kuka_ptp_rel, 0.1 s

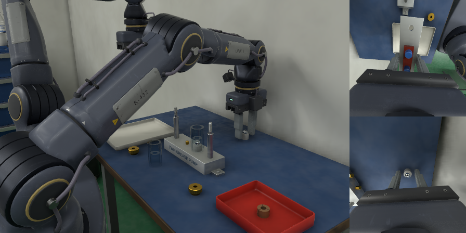R joints -30 69 -6 42 -12 79 -72, 599 61 17, 0 0 -100, 98 22 0, 38. L joints -57 -2 -40 105 -21 83 -57, 345 221 183, 0 0 -100, -98 -22 0, 43. Torso joints 380. Base. Camera 130 -674 367, 31 89 -33, 94 -34 -3

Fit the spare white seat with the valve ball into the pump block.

R: PTP_REL {A1 0.06, A2 -0.06, A3 -0.03, A4 0.10, A5 -0.02, A6 0.01, A7 -0.06}
R: GRIP(16.1)
L: GRIP(25.1)
